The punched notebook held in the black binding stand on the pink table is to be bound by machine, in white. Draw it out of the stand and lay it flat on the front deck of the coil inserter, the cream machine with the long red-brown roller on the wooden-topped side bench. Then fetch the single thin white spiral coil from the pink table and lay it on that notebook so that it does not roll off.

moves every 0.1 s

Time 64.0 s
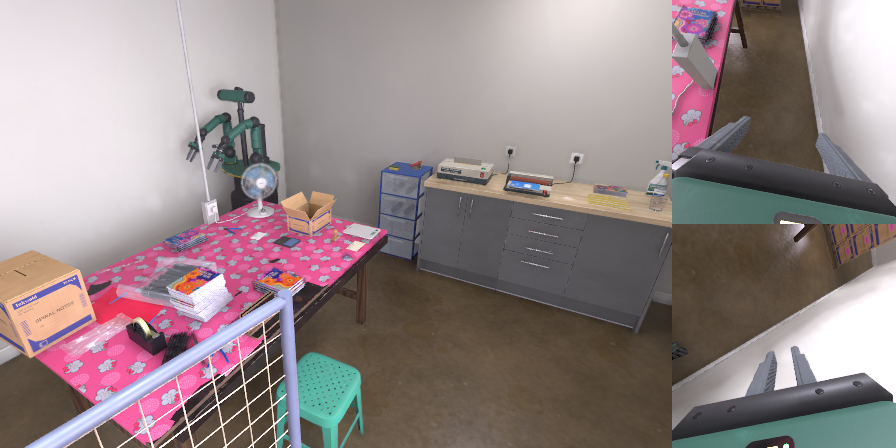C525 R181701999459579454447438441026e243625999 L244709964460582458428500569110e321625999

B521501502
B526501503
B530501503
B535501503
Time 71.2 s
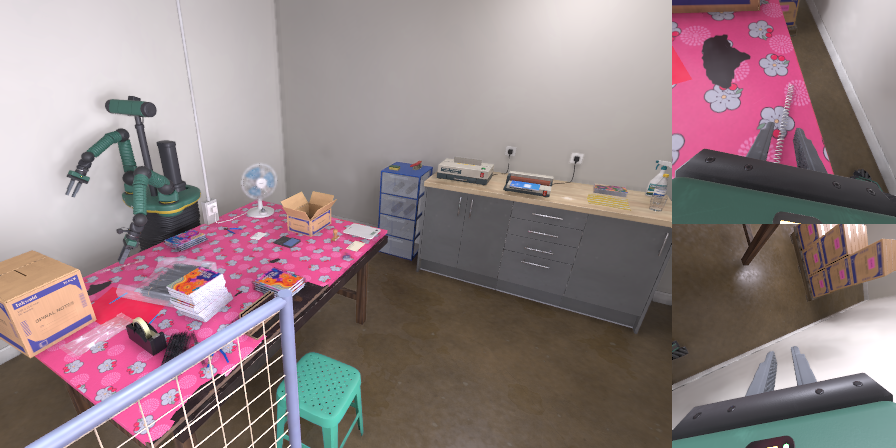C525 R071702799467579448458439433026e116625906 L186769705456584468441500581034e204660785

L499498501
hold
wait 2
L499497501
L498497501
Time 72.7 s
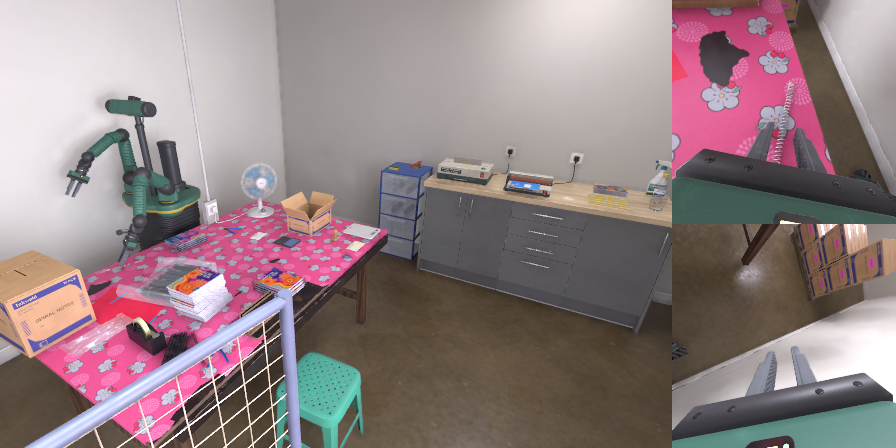C525 R071702799467579448458439433026e116625906 L186771705456584469441500581034e204661784

L500503501500499500500
L499503501
L500503501
L500503501
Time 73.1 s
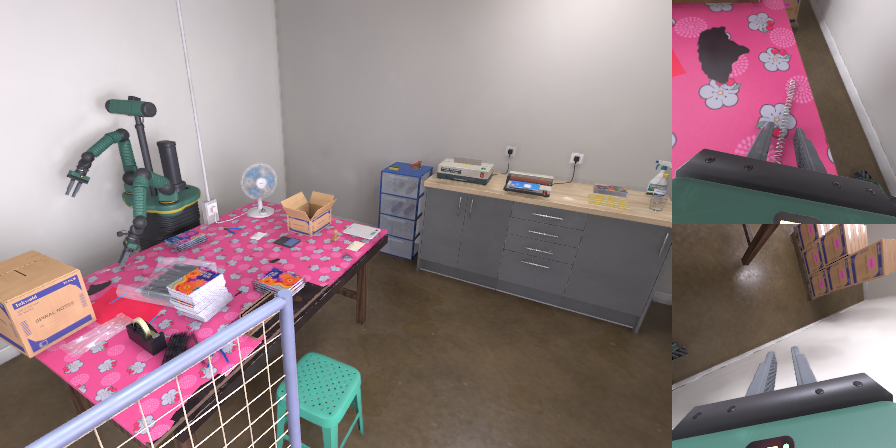C525 R071702799467579448458439433026e116625906 L186773705456584468441500580034e204662783

L500503501
L500503501
L500502501
L500502502
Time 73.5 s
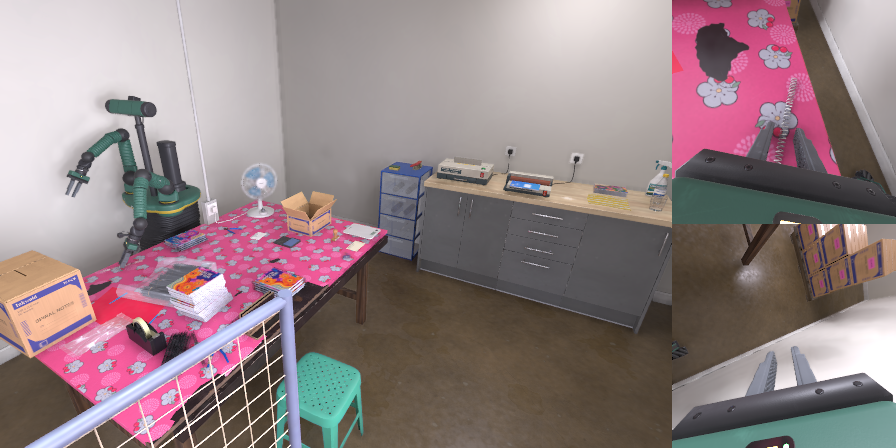C525 R071702799467579448458439433026e116625906 L186775705456584468441500580034e204664783

L499503502
L499503501
L500498501
hold
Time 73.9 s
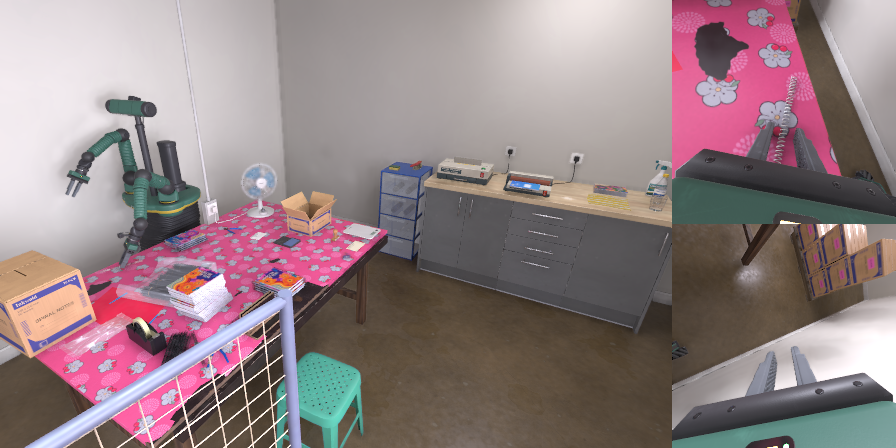C525 R071702799467579448458439433026e116625906 L186775705456584468441500580034e205664782

hold
hold
hold
hold
L499498501500500500497
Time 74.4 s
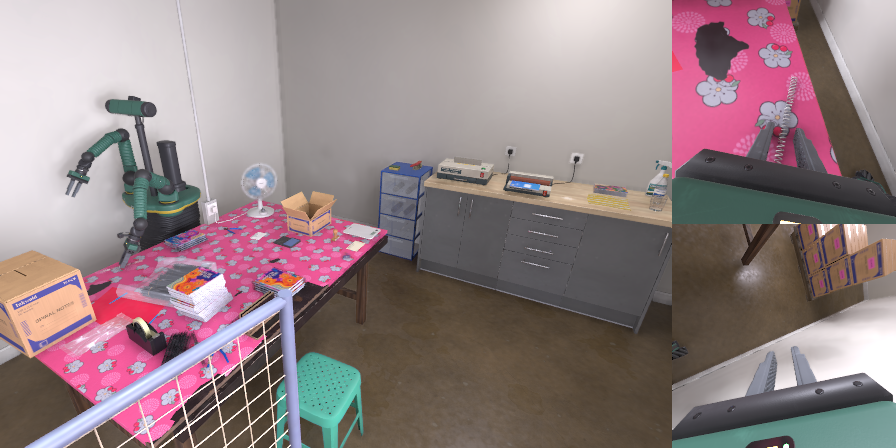C525 R071702799467579448458439433026e116625906 L186776705456584468441500580034e205664782

hold
L500498501500500500497
hold
L500498501500500500497
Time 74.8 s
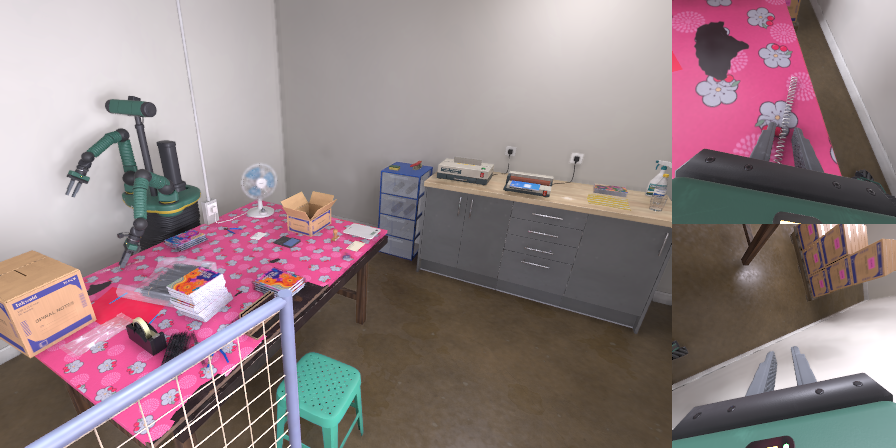C525 R071702799467579448458439433026e116625906 L186776705456584468441499580028e205664782

hold
L499498501500500500497
hold
L500498502499500500497
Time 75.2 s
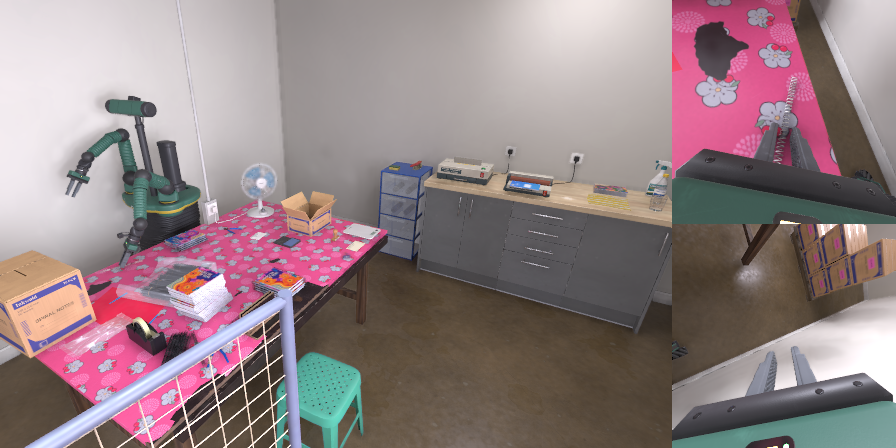C525 R071702799467579448458439433026e116625906 L186776705456584468441499580022e204664782

hold
L500498501500500500497
hold
L499498501500500500497
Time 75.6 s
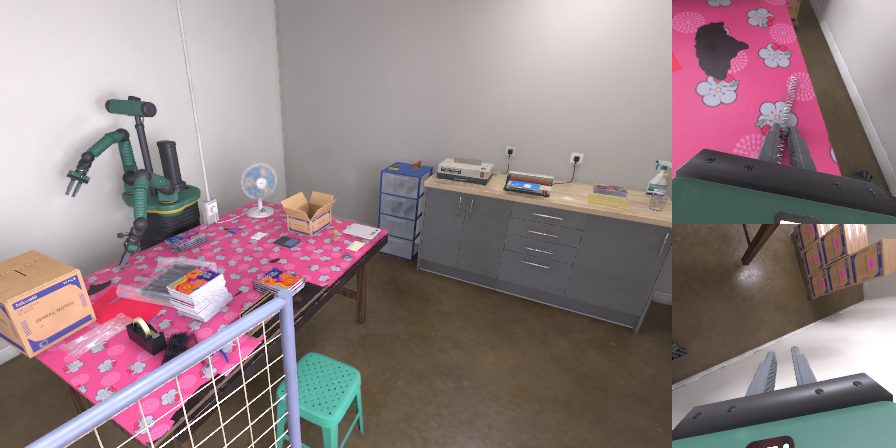C525 R071702799467579448458439433026e116625906 L186776705456584468441500580016e205664782

hold
L500498501500500500497
hold
L500498501500500500497
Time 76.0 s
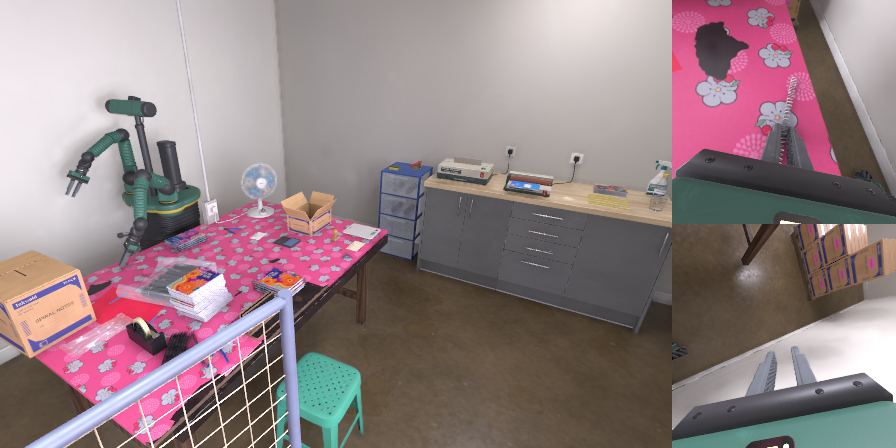C525 R071702799467579448458439433026e116625906 L186775705456584468441499580011e205664782

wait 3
L500494501
L499488501
L499478501
L499469502499500499500
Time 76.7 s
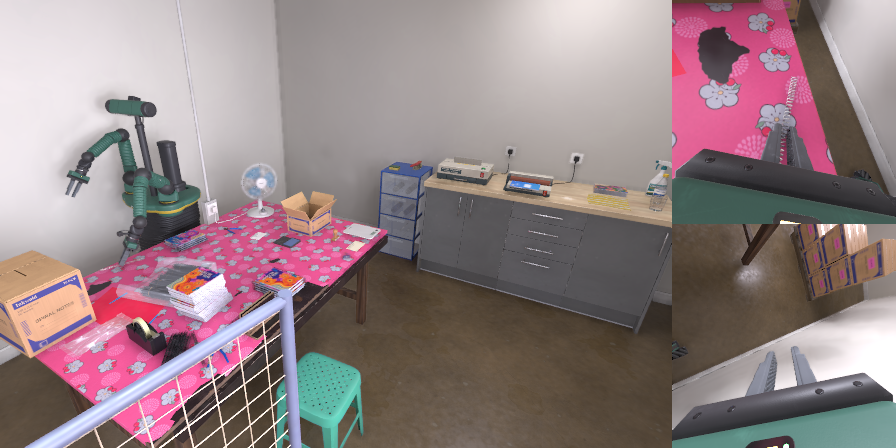C525 R071702799467579448458439433026e116625906 L186771705456584468440499580011e204661784

L496462506
L492459510499499500500
L486460516499497501500
L481462523500496500500
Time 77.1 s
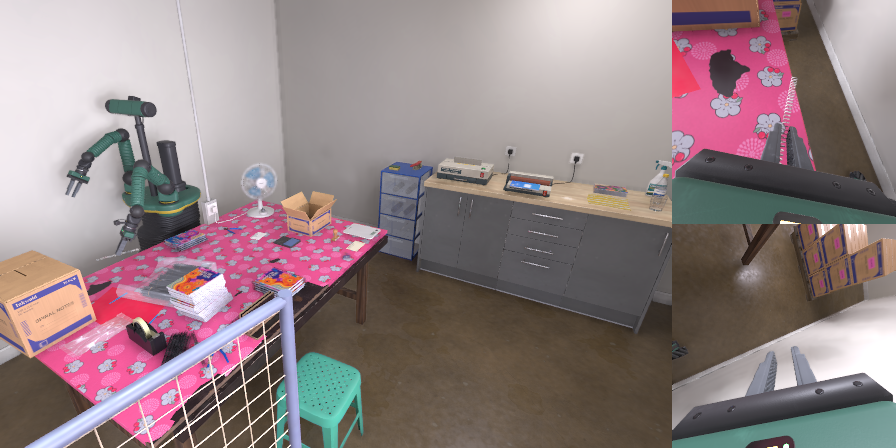C525 R071702799467579448458439433026e116625906 L183755708457583466439501579011e201650793

L476464529500496500500
L473466533500495500500
L472467535500495501500
L472466534500495501500
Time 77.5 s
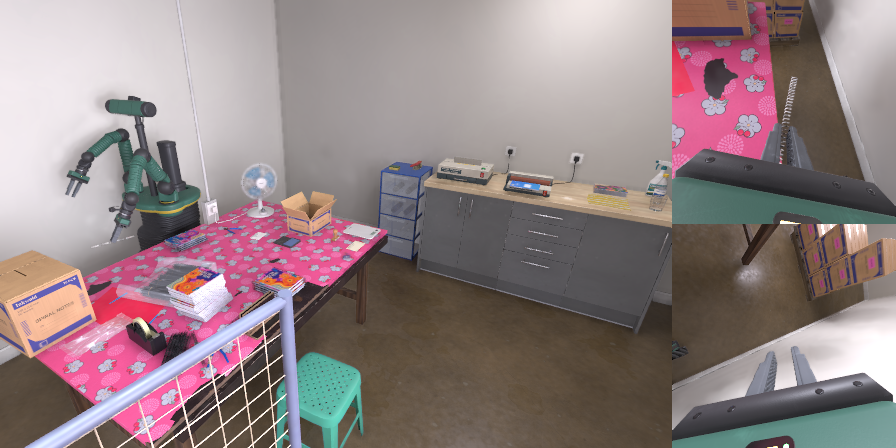C525 R071702799467579448458439433026e116625906 L172741721459583462433501574011e197637809

L473466534500495501500
L473467534500494500500
L472467534500494500500
L472466534500495501500
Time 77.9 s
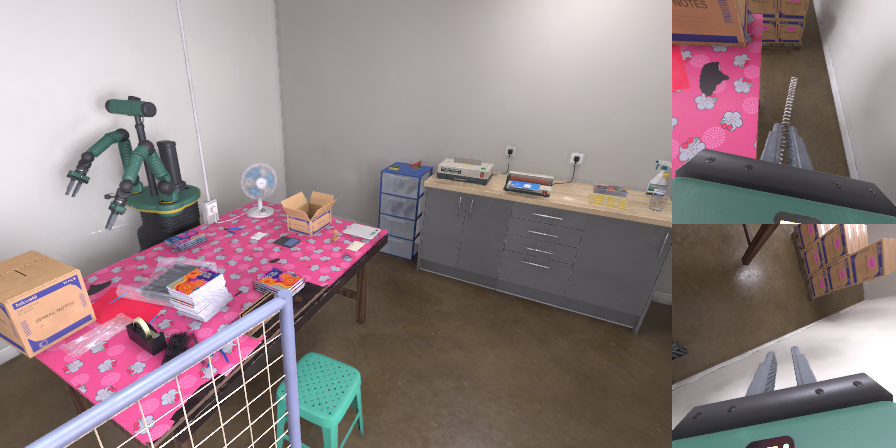C525 R071702799467579448458439433026e116625906 L161728735463583458427501568011e196628829

L472466534500495501500
L473467534500495500500
L473467534500495500500
L473467533500494501500
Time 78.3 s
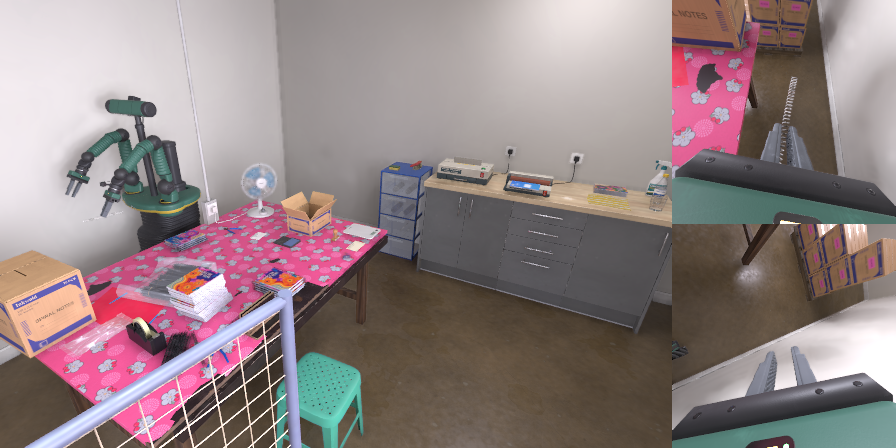C525 R070702799467579448458439433026e116625906 L149714749465582455422501562011e202625845

L476470529500494501500
L480474525501496500500
L486481518501497500500
L491488512
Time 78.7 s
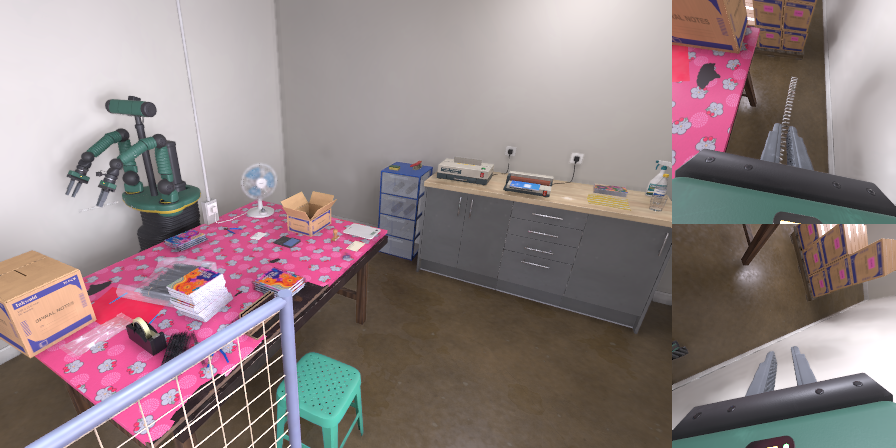C525 R070702799467579448458439433026e116625906 L141704759468582452418501557011e205625853

L496494506500499501500
hold
hold
hold
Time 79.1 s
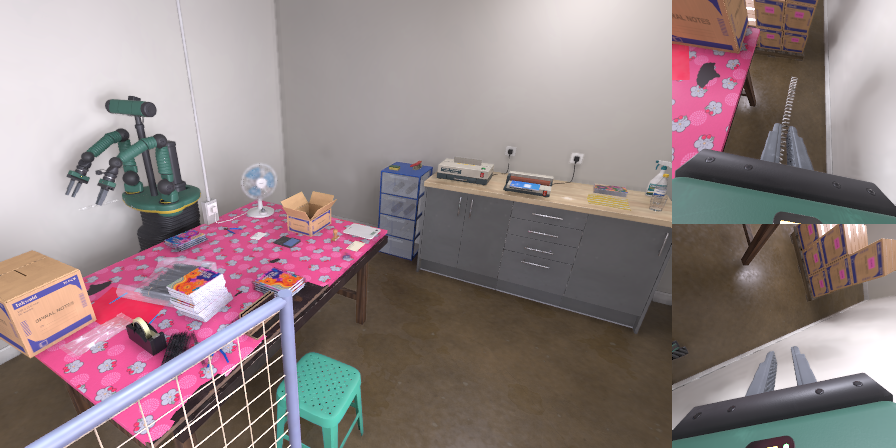C525 R070702799467579448458439433026e116625906 L139702761468582452417501556011e206625854

hold
L501499501
L501500501
hold
hold
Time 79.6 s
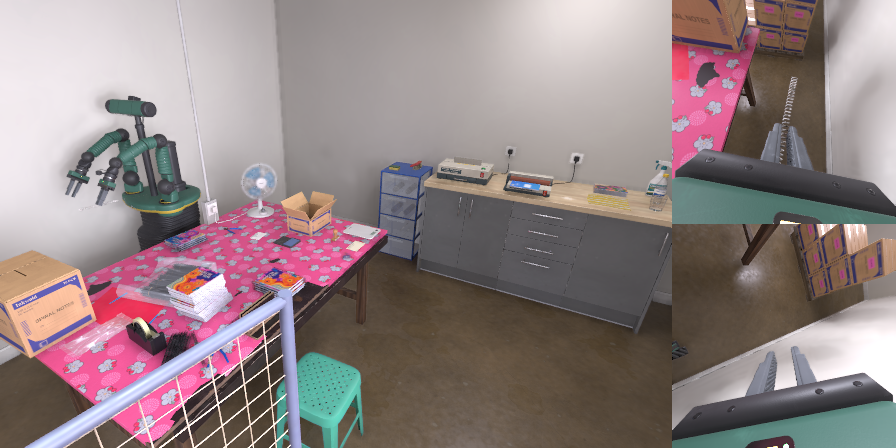C525 R070702799467579448458439433026e116625906 L139703761468582452417501556011e206625854

hold
B498500500
B492499499
B482498498
B473497496
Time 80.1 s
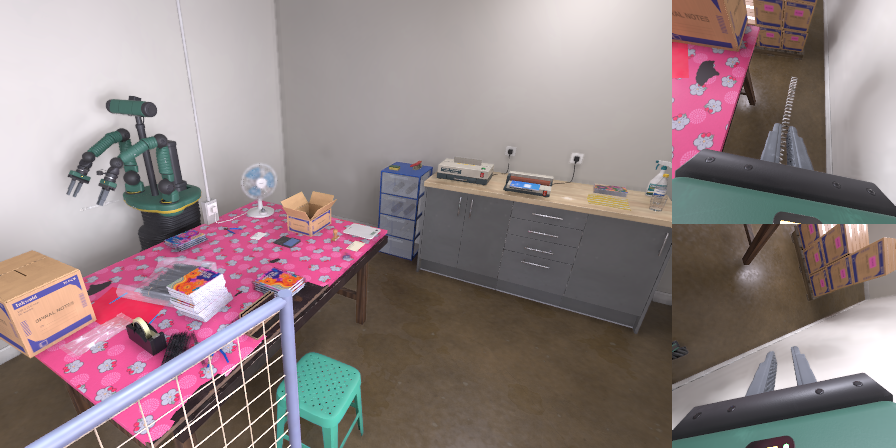C525 R071702802467579449458439433026e117625909 L140703763468582453417500556011e207625858

B465496495
B457495495
B449494494
B444493493
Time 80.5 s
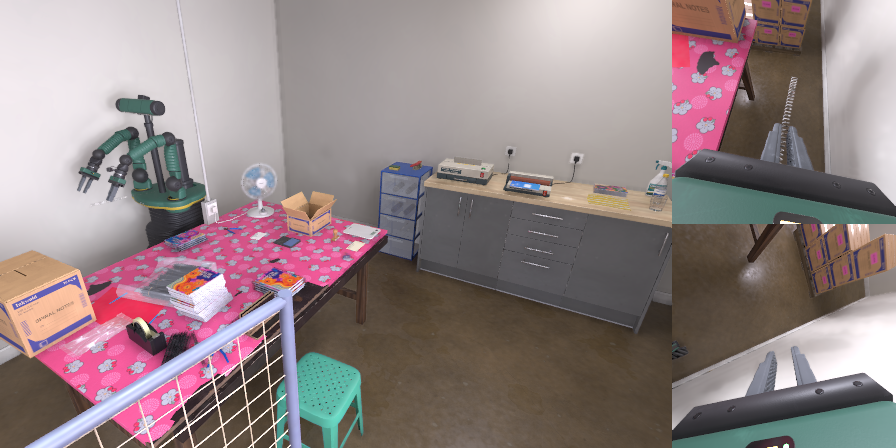C525 R078702821467579449457439434026e125625927 L146703781467582453418500558011e214625874

B440493492
B436493491
B433493491
B432493492
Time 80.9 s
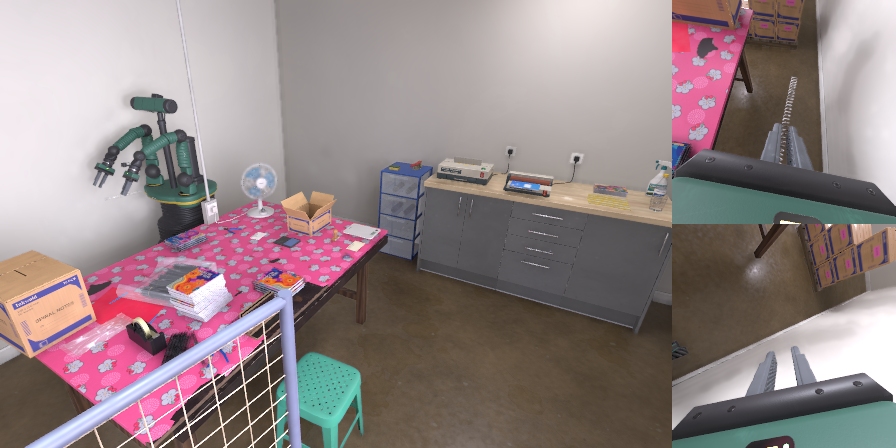C525 R087702850465579450455439435026e137625954 L154703808466582454420501560011e225625899

B433493492
B434492491
B437493492
B442493493
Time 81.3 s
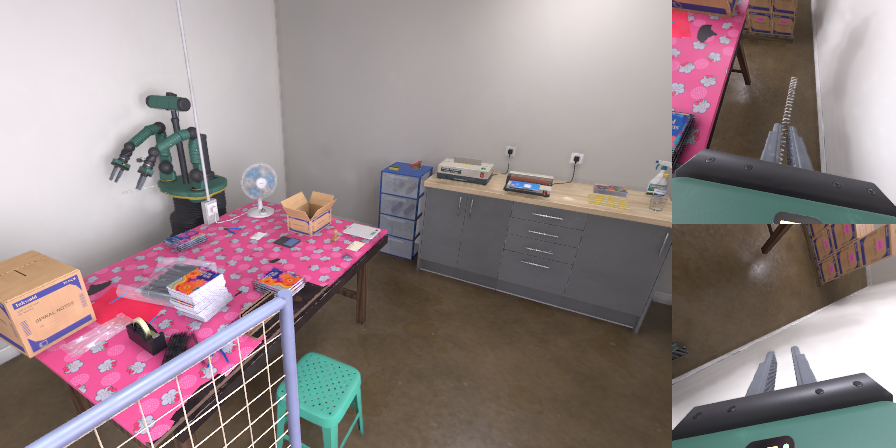C525 R098702879464579450453439436026e151625982 L164703836465582454422501562011e237625924

B447494493
B453495494
B460496495
B468496496
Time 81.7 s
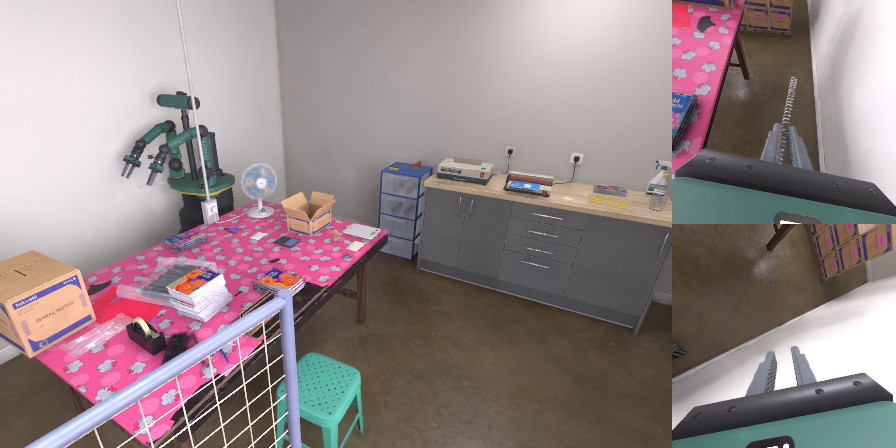C525 R107702900463579451452438437026e161625999 L172702856464582455423501563011e246625942

B477497497
B487498498
B495499499
B496500500
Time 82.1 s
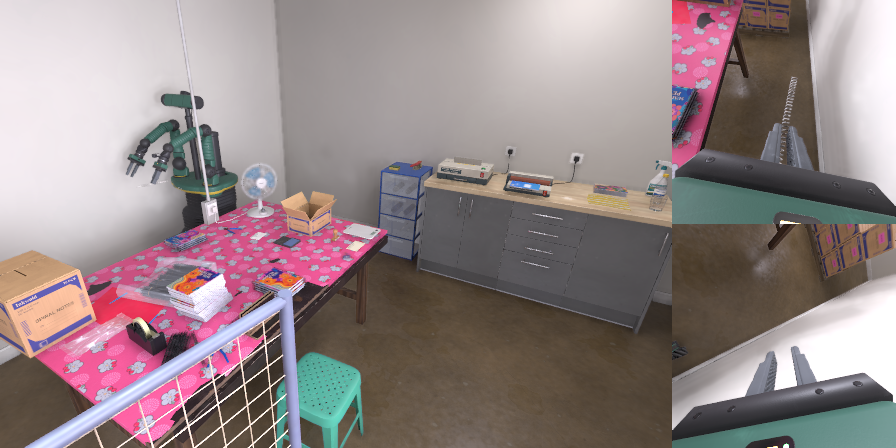C525 R109702907463579451452438438026e165625999 L174702862463582455423501564011e249625948

B491501501
B485501501
B478501501
B472501502
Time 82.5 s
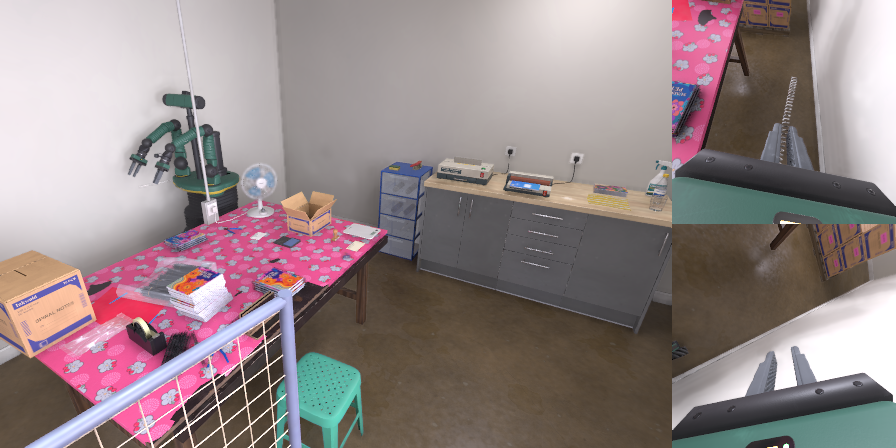C525 R113702911463579452452439437026e169625999 L178703866464582455423501564011e253625953

B466501503
B461501503
B456501503
B452501503
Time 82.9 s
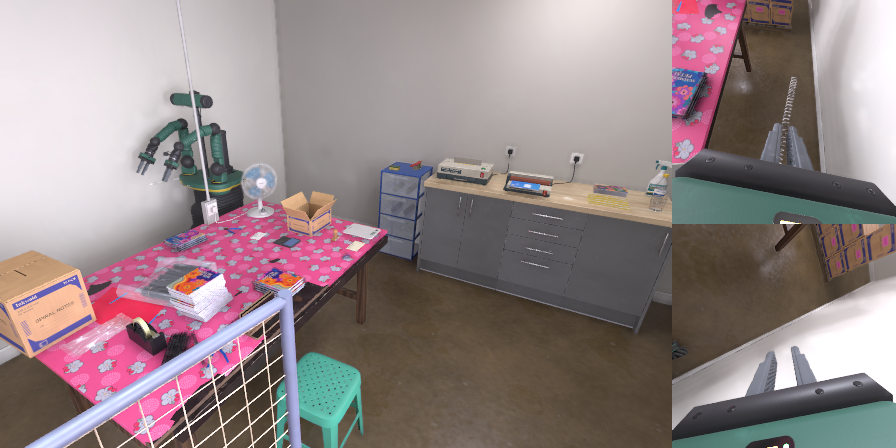C525 R124702923463579451452439437026e178625999 L189703880464582455422501563011e264625967

B447502503
B443502504
B439502504
B436502504
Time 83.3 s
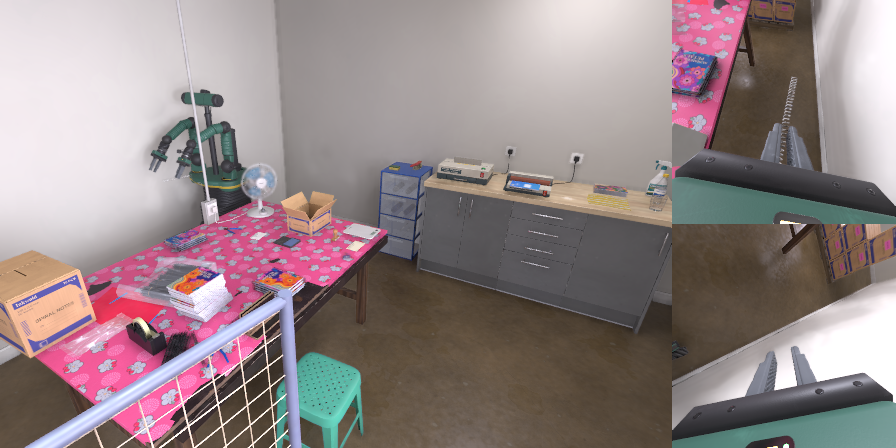C525 R140702943464579451453439436026e193625999 L206703899465582455422501562011e279625988

B433502504
B431502505
B430502505
B429502505
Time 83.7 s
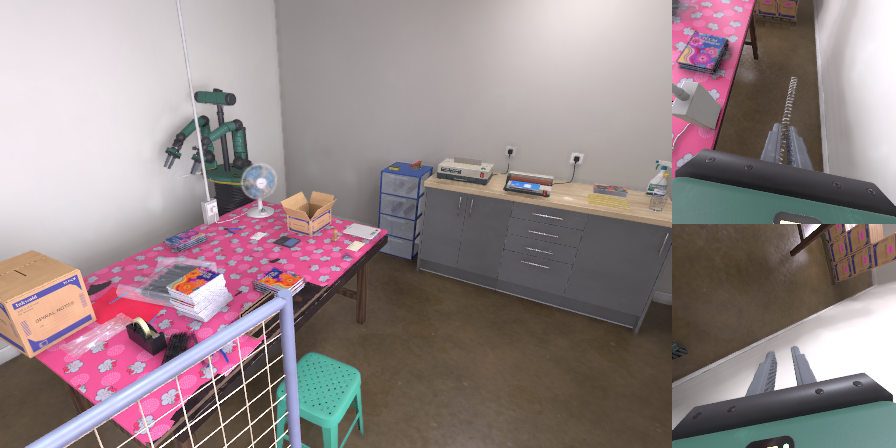C525 R159702966464579450454439436026e210625999 L225703924465582454421501561011e297625999

B428502505
B428502505
B429502505
B430502505
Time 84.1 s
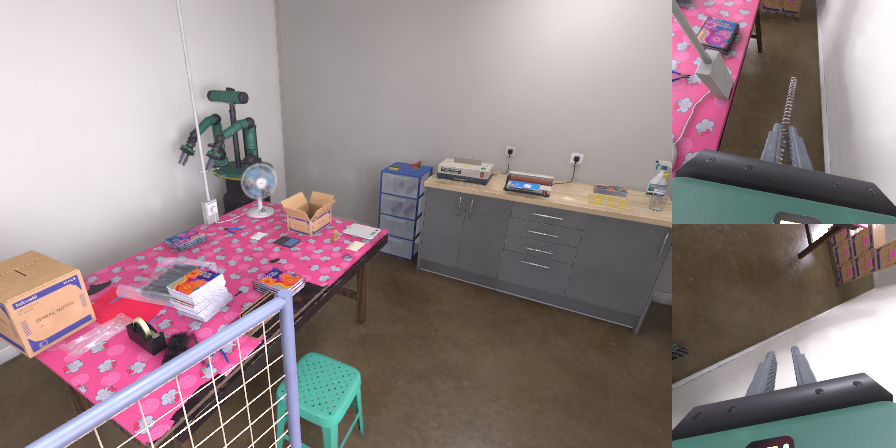C525 R178702991465579450455439435026e228625999 L245703950466582454420501560011e316625999

B431502504
B433502504
B436502504
B440502504
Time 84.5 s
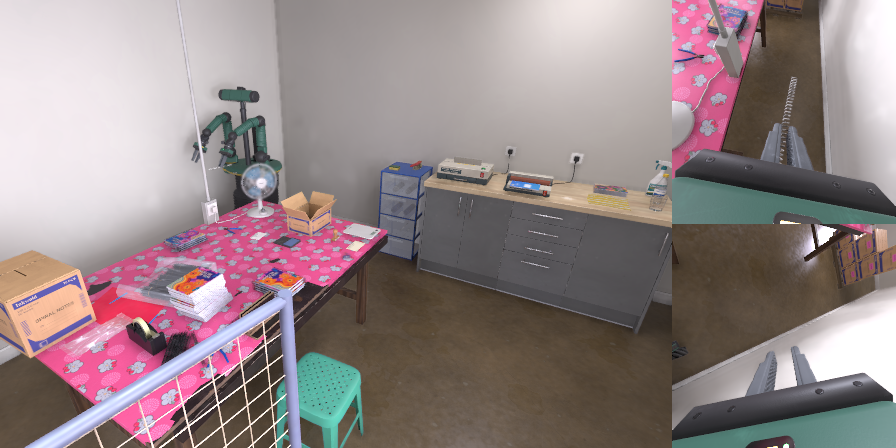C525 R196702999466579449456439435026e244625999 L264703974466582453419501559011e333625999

B443502504
B447502504
B452501504
B457501503
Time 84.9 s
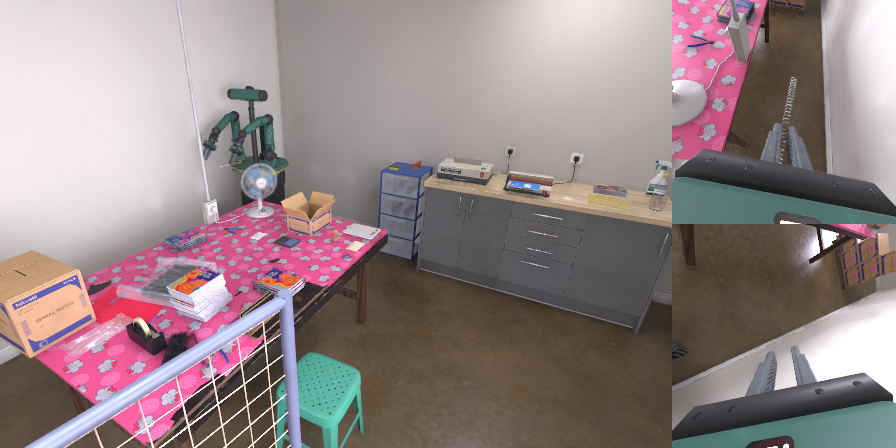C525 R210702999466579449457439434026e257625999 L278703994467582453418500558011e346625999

B461501502
B467501502
B473501502
B479501502
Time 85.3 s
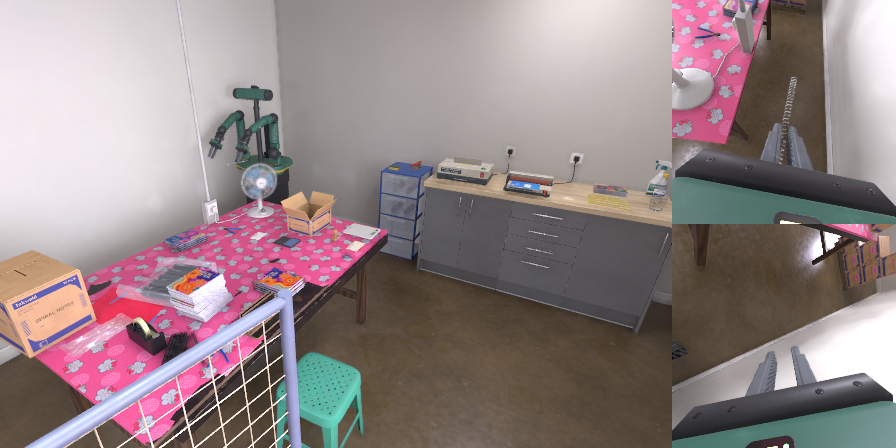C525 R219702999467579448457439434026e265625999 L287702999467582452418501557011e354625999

B484501501
B491500500
B496501501
B494507507
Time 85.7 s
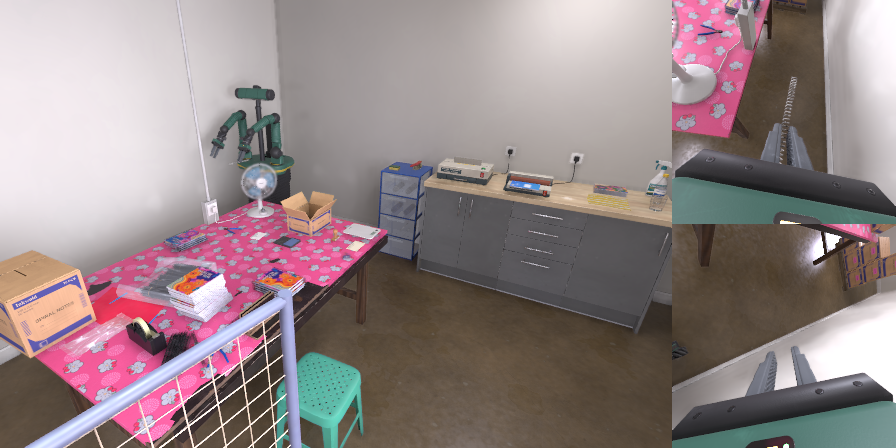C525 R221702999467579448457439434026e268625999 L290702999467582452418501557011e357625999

B486517517
B477528526
B470537534
B465543540
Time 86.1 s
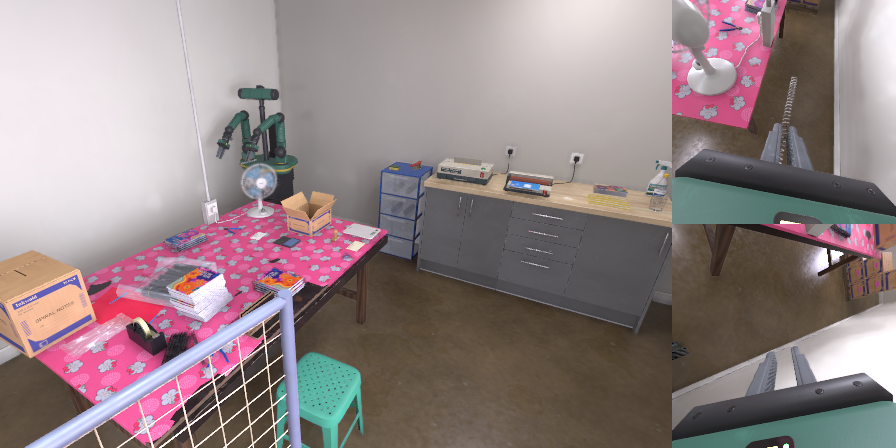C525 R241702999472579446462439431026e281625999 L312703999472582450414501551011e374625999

B463544542
B464541540
B468536535
B475528528
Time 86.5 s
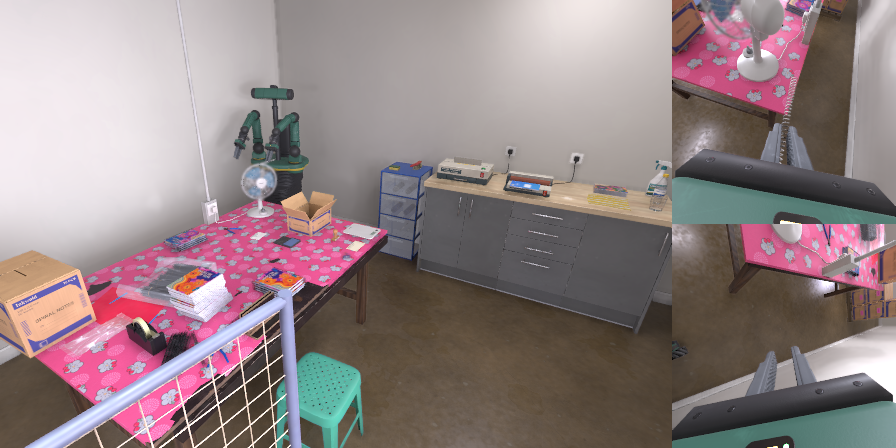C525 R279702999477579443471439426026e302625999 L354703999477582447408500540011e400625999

B484518518
B494508508
B502506506
B508512513
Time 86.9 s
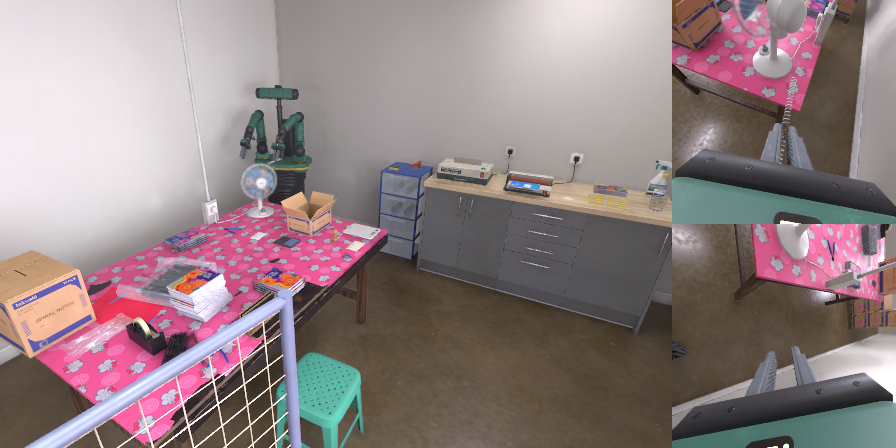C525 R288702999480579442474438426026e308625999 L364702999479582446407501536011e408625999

B512523523
B516534532
B519543540
B522549547
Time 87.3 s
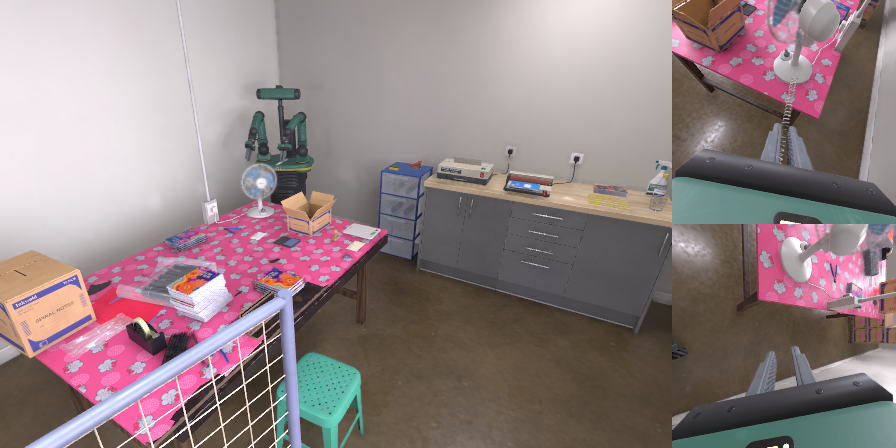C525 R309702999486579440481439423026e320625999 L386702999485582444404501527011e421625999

B524554553
B526557557
B526558558
B526559559
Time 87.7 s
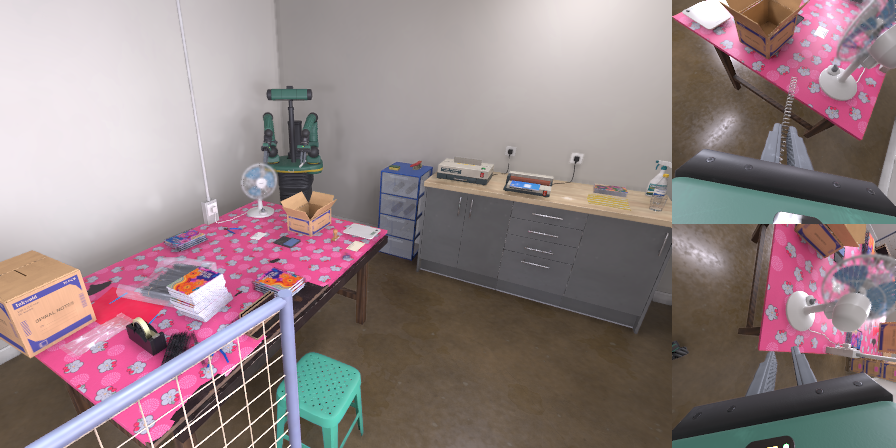C525 R353702998496579439494439421026e343625999 L432703997494582443401500511011e447625999

B526559558
B525556555
B523551550
B520545544
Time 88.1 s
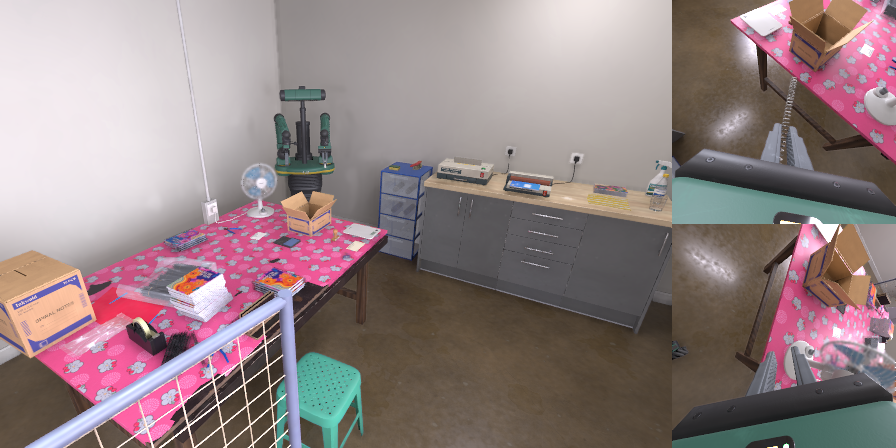C525 R400702981506579439508439421026e370625999 L478703993504582443400500494011e473625999

B517537537
B514528529
B509519520
B505510510
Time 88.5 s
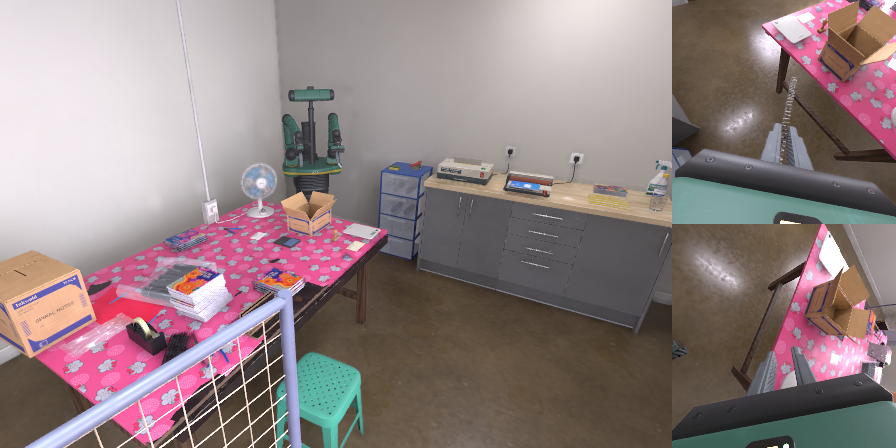C525 R427702976511579440515439422026e386625999 L504703995509582443401500484011e487625999

hold
hold
hold
hold
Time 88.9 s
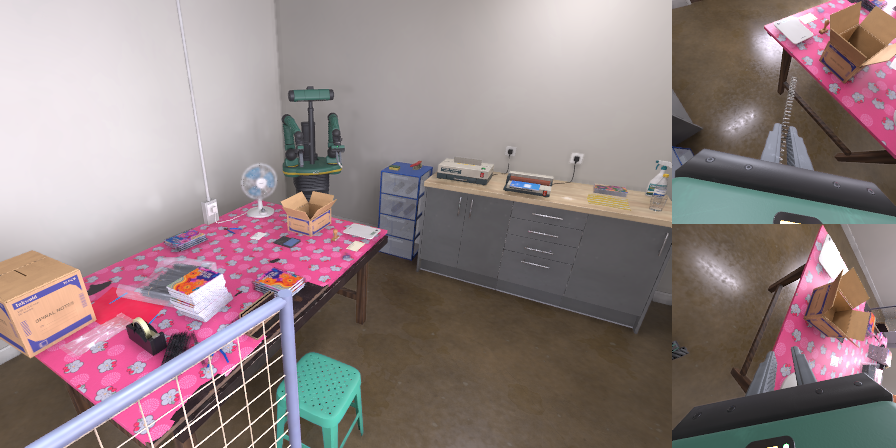C525 R426702976512579440515439422026e386625999 L503703995510582443401501484011e487625999

hold
hold
hold
hold
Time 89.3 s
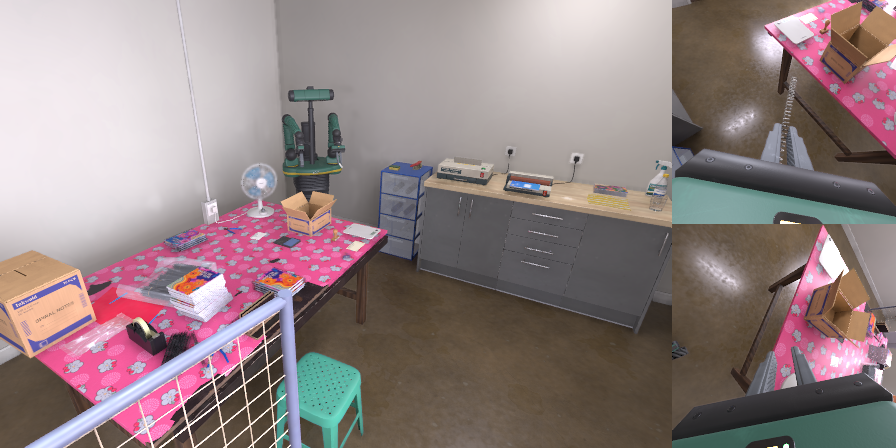C525 R427702976512579440515439422026e387625999 L504703995510582443401500484011e488625999

hold
B502500501
B506501503
B511503505
B517504508
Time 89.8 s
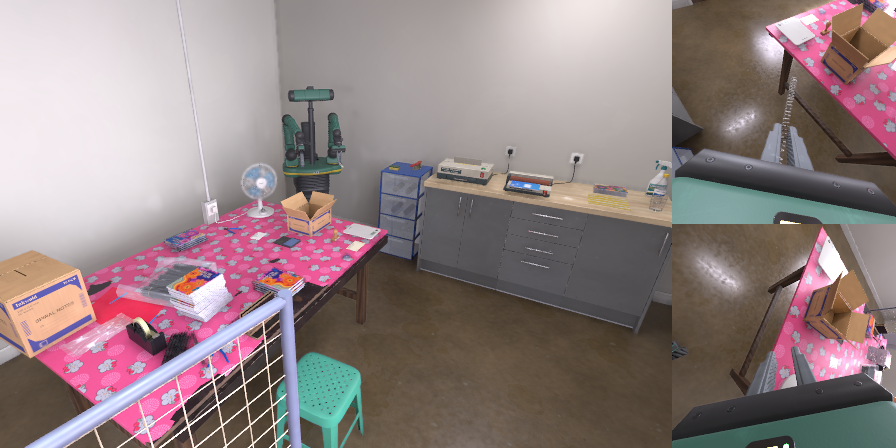C525 R429702974513579440516439423026e388625999 L505702994510582443401501483011e489625999

B523505511
B529507513
B534508515
B539509518
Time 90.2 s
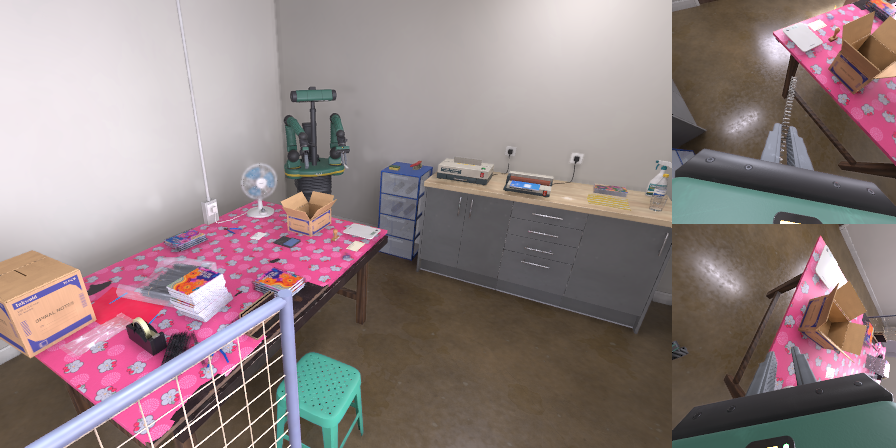C525 R440702962515579440519439423026e395625999 L515702985513582444402501479011e494625999

B544511520
B548512522
B552513524
B556514526
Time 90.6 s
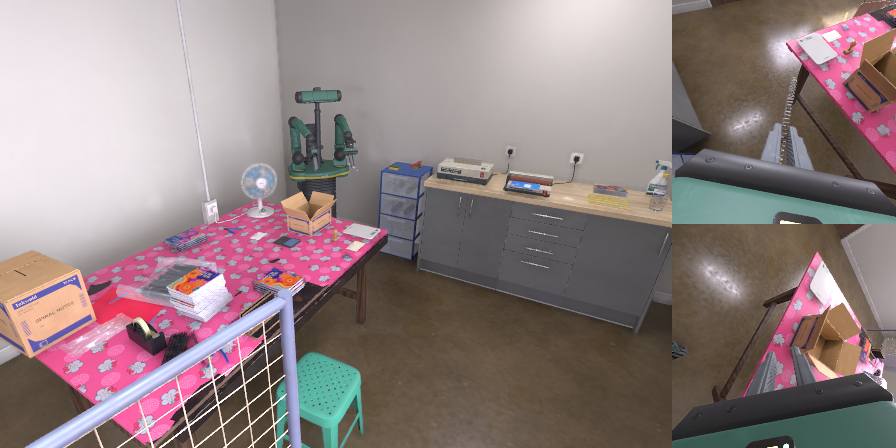C525 R460702944519579442524439425026e408625999 L534703972516582445404501473011e505625999

B559515527
B562515528
B565516530
B567517531
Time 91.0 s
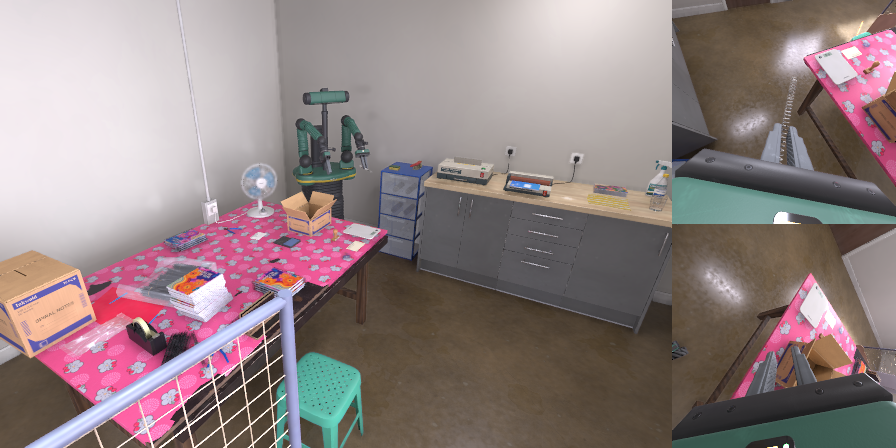C525 R488702921524579444531439427026e427625999 L559703956521582446407501464011e521625999

B568517531
B569517532
B570518532
B570518532
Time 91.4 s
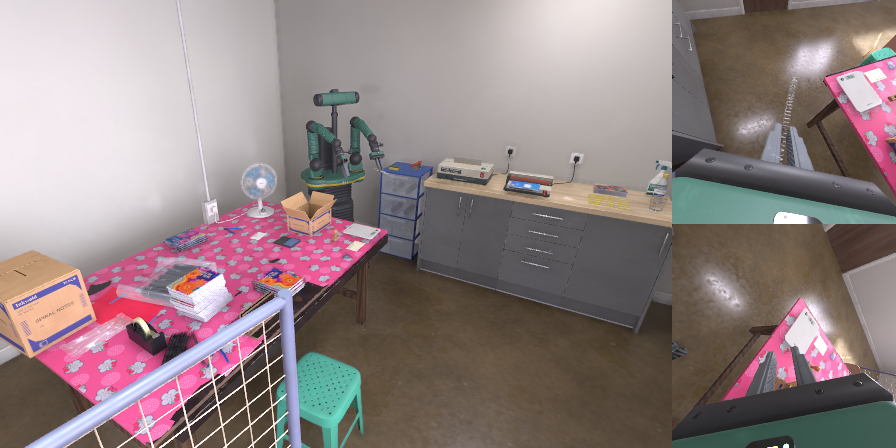C525 R521702899529579446538439430026e451625991 L588703941526582449410501455011e540625999

B569518532
B569518532
B568517531
B566516530
